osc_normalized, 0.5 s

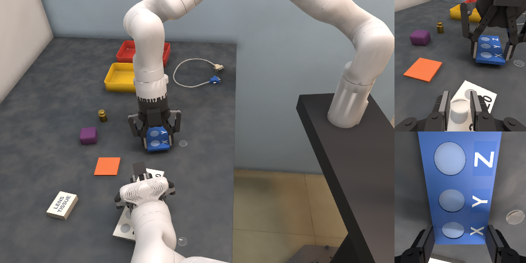R 654 -186 37, -1 17 -99, -100 -8 0, 59. L 686 -34 54, 21 -88 -42, -97 -23 0, 24. Camera 580 444 687, -4 -71 -71, -100 6 -1

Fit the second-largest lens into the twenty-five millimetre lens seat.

[0.046, 0.003, -0.079, 0.000, 0.010, -0.045, -0.70, 0.000, 0.000, 0.000, 0.000, 0.000, 0.000, 0.45]
